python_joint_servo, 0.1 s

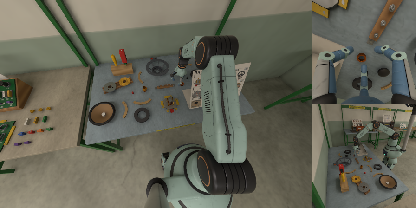R joints 4 54 73 0 49 -5, 611 -43 76, -1 0 -100, 100 1 -1, 59, tips 0 -37 146, 33 18 147, -32 19 147. Torso joints 317. Base. Camera 34 204 751, 48 -5 -87, -10 -99 0
arm.servo_j([0.068, 0.945, 1.270, 0.001, 0.861, -0.080])
arm.gripper.move(0.059)
arm.move_thumb(0.000, -0.037, 0.146)
arm.move_index(0.033, 0.018, 0.147)
arm.move_middle(-0.032, 0.019, 0.147)
torso.move(0.317)
base.move(0.000, 0.000, 0.000)

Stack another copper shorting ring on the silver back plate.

arm.servo_j([0.124, 0.998, 1.215, 0.005, 0.855, -0.121])
arm.move_thumb(0.000, -0.038, 0.147)
